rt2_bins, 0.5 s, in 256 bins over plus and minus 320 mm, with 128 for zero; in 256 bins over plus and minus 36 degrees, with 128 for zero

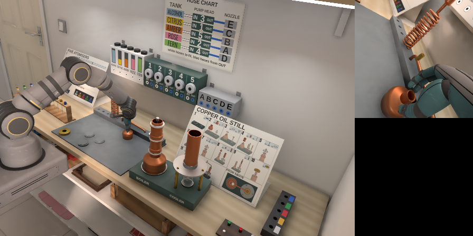R 586 -3 827, 0 0 -100, 77 64 0, 33, tips 13 16 105, 20 62 105, 5 62 105. Base. Camera -276 -867 1590, 73 48 -49, 59 -81 9

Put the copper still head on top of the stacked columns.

0 128 128 128 128 128 128 190 128 130 128 128 125 128 128 126 128 128 128 128
